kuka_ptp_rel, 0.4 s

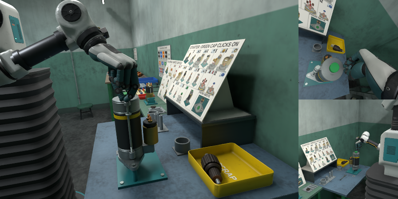R joints 16 47 101 28 -82 34, 487 -501 252, 1 0 -100, 88 -47 0, 0, tips 14 39 124, 25 51 126, 6 54 125, -10 41 57, -22 41 52. Torso joints 445. Base. Camera 461 -973 361, 18 95 -25, 98 -20 -7

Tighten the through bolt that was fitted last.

PTP_REL {A1 13.95, A2 -17.85, A3 -14.14, A4 -35.04, A5 -18.70, A6 25.18}
